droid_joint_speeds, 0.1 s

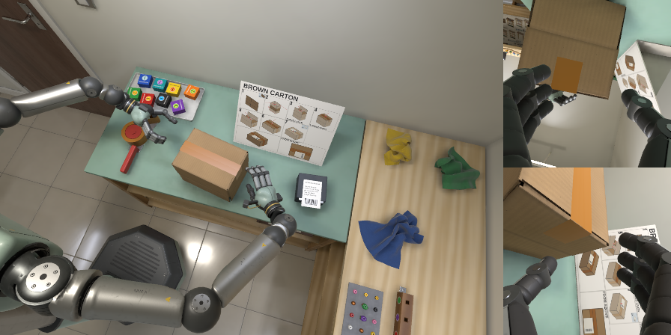R joints 67 78 -92 65 -15 62 82, 595 -504 206, 53 75 -39, 55 4 84, 69, tips 0 -44 145, 23 43 147, 0 43 146, -23 43 147. L joints 71 18 -82 62 -41 31 -35, 644 -104 182, -2 -88 -47, 99 6 -14, 80, tips 0 49 145, 23 -48 147, 0 -48 147, -23 -48 147. Torso joints 804. Base. Camera 296 -647 1224, 31 15 -94, 43 -90 0

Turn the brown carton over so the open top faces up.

[-0.57, -0.65, 0.61, -0.98, -0.01, 0.40, 1.06, 0.45, 0.000, 0.000, 0.000, 0.000, 0.000, 0.000, 0.000, 0.000, 0.000, 0.000, 0.000, 0.000, -0.35, -0.35, -0.18, -0.54, 0.43, 0.61, -0.60, 0.37, 0.000, 0.000, 0.000, 0.000, 0.000, 0.000, 0.000, 0.000, 0.000, 0.000, 0.000, 0.000, 0.001, 0.000, 0.000, 0.00]
